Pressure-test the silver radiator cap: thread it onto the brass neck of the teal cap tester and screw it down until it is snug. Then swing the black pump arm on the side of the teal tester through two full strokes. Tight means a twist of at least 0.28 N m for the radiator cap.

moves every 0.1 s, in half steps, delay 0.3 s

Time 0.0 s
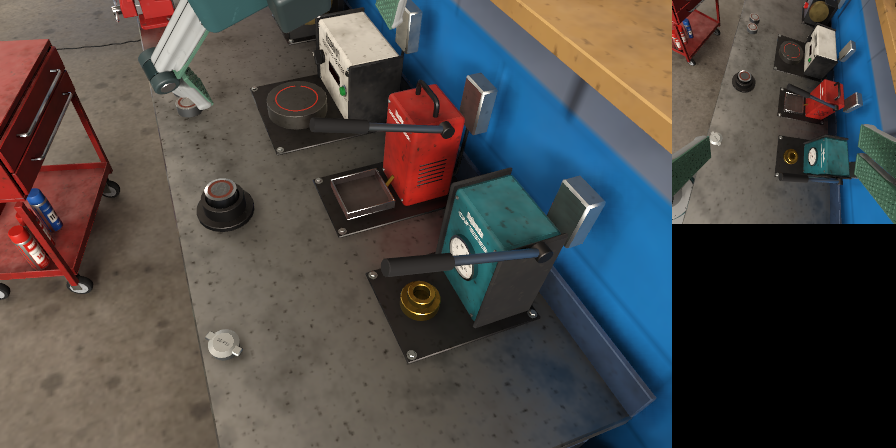C550 R491555350501580560588471537164e357521218

hold
R497506501
R494518501499500497500
R487538501498498492500
R479558503498498489500
R472576503497498486500
R468590506496498483500
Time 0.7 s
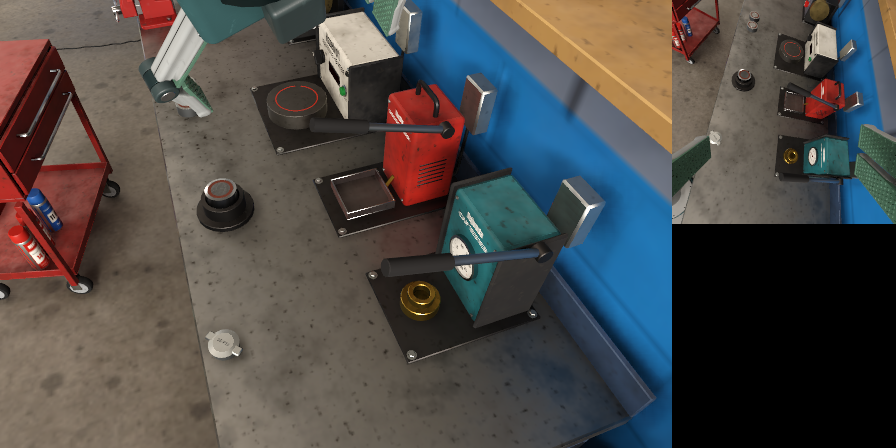C550 R490558350502580560587469538164e356522217

R466598504496498483500
R465598503495498482500
R465598503495498482500
R465598503495496482500
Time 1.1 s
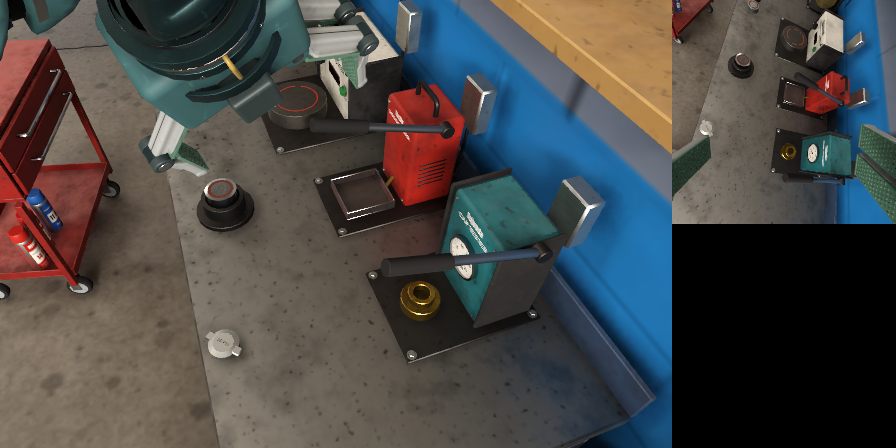C550 R484577351510581558583461540164e352527206

R466598504495496482500
R463598505496498483500
R463598505495496485500
R465598503494494487500
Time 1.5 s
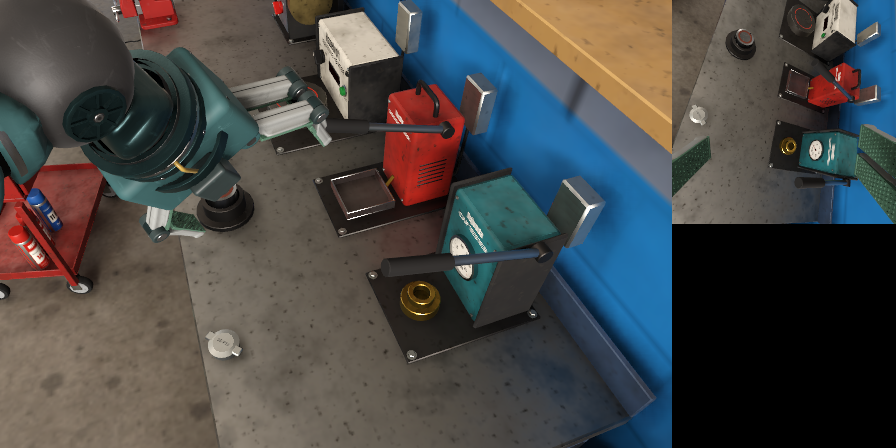C550 R476599353521581556575451543164e353533191

R465598506495492490500
R463598505494488494500
R463598505493486496500
R463598505492484497500
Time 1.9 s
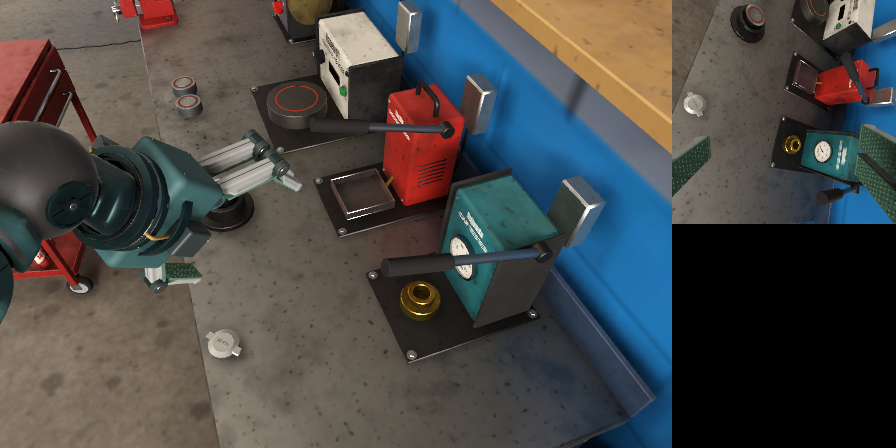C550 R468622354530579554567443547164e362536178

R465598503490484501500
R463598505488484504500
R466594504483486508500
R468588506477488509500
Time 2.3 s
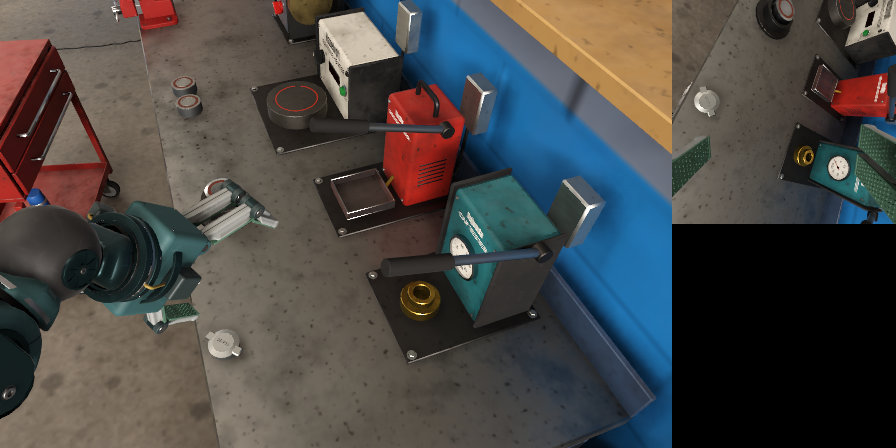C550 R460645355528579554559441555164e372533177

R471582505475488510500
R472574503474490512500
R475568503474492512500
R476566504474492512500
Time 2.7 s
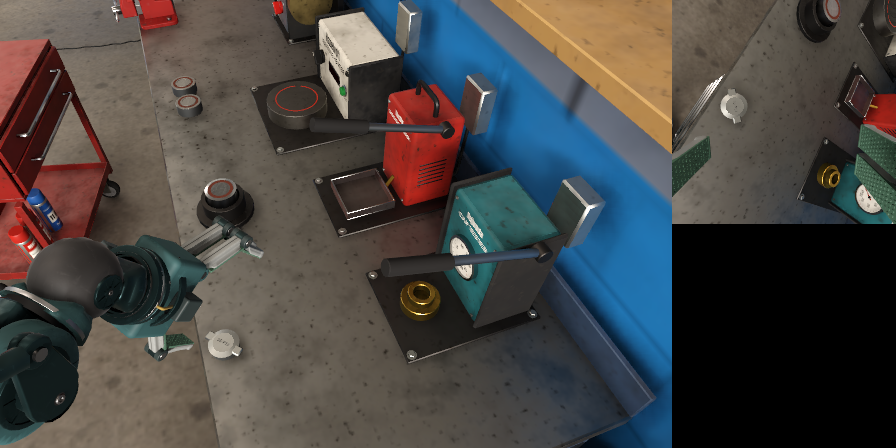C550 R453666357521585547554449567164e384523192

R476564504474492512500
R479558503476492511500
R484542502480494509500
R491524503487498506500
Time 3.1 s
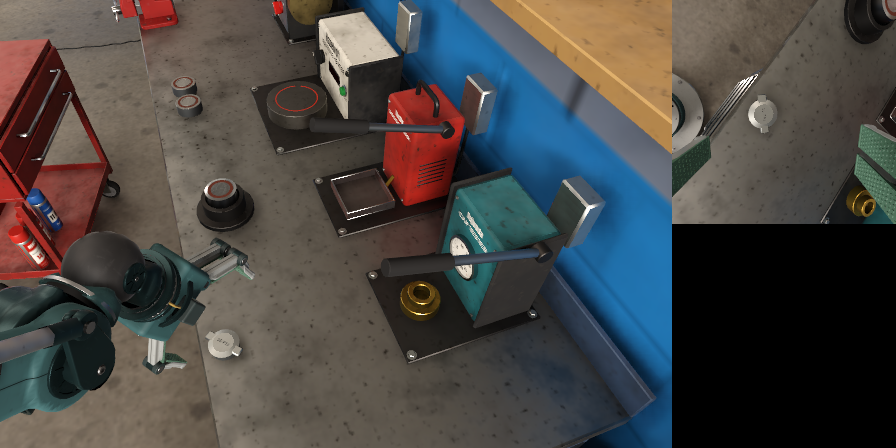C550 R447682357513593534552465578164e396513216

R496510502
R500502500
hold
hold
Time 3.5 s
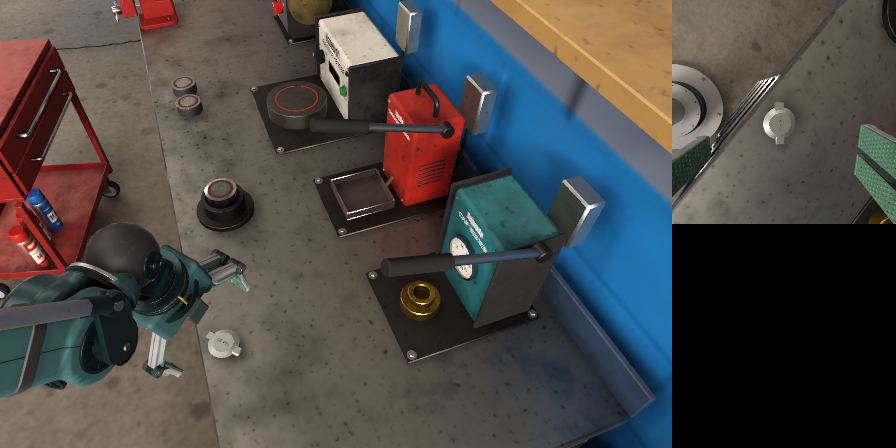C550 R444690358509597524551475582164e403509235

R501510503493498503460
R502522508488498504460
R505534515485498505460
R506542513480498506500
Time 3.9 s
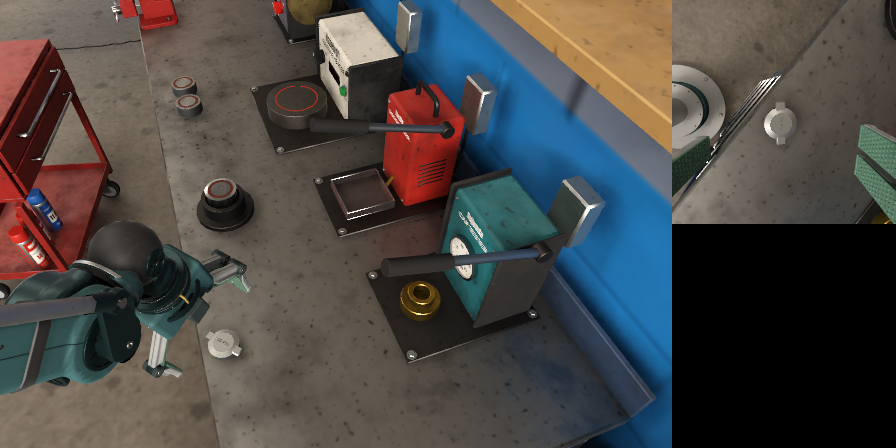C550 R444691358508597523551477583164e403509237

R506548516477498506500
R505552515477496506460
R502552511481498507460
R503548507488500504460
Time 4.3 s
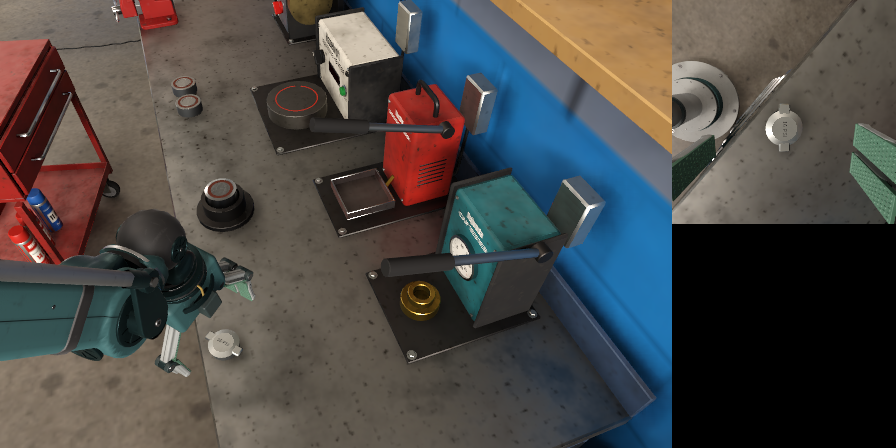C550 R445699360504599511550489586146e410508255

R502538501
R500524500
R498512499
hold
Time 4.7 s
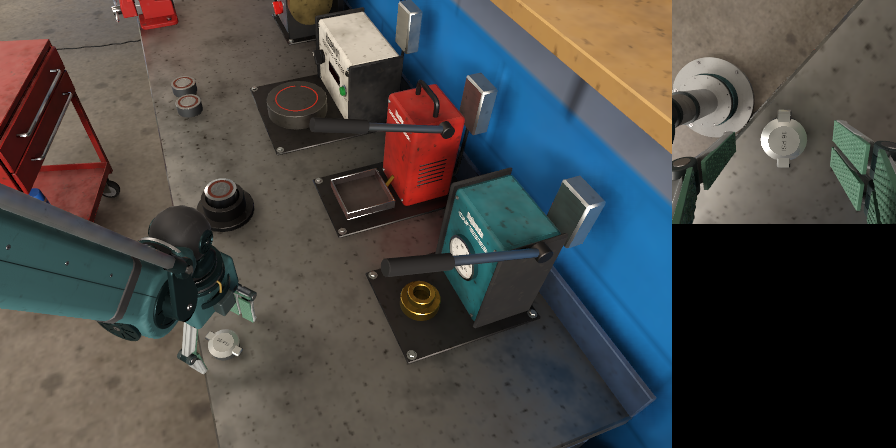C550 R446711363500600501549500587107e418511280

R500502500
hold
hold
R500498500500500500460
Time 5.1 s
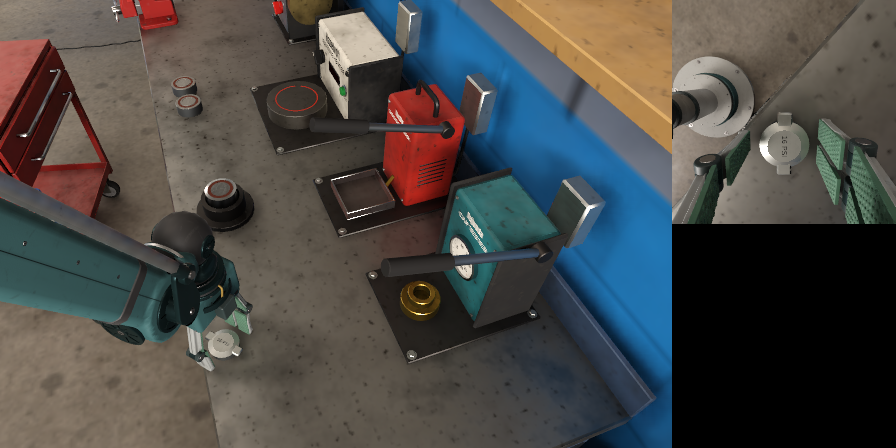C550 R445713362500600500549500587084e420513285

R500498500500500500460
R500500500500500500460
hold
R500500500500500500460
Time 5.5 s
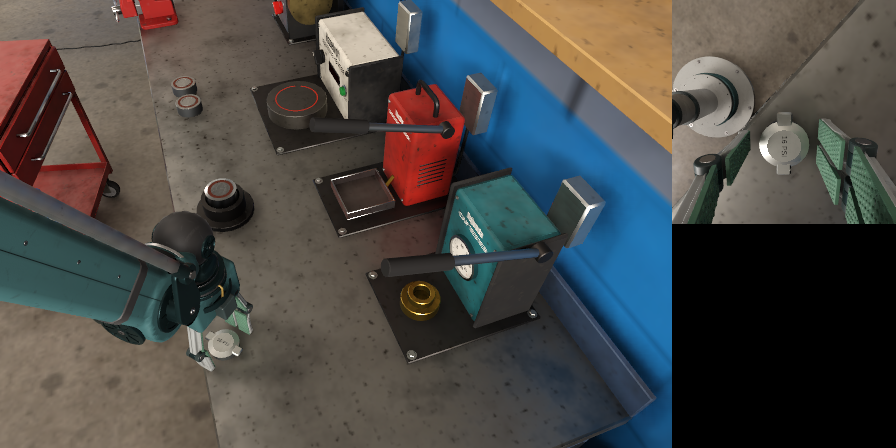C550 R445713362500600500549500587084e420513285

R500500500500500500490
R500500500500500500490
R500500500500500500490
hold
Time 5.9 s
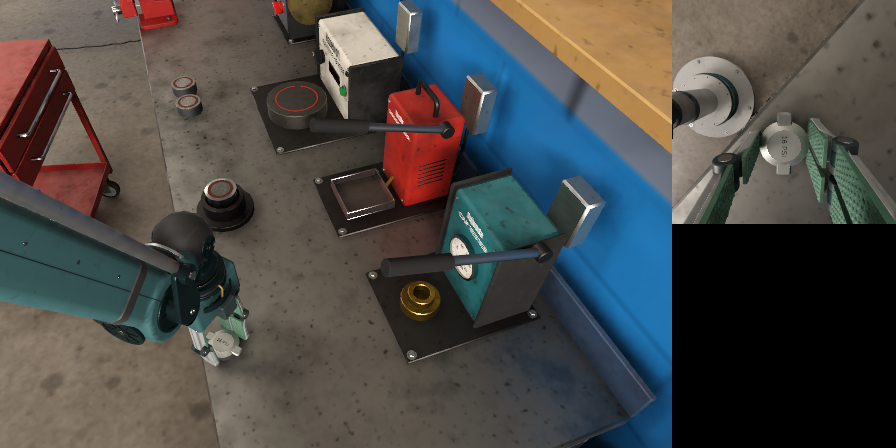C550 R445713362500600500549500587057e420513285

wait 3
R502486501500496500500
R508472503500492500500
R527460506500486500500
R552456512500478500500
R576462518501472498500
R593472522502468497500
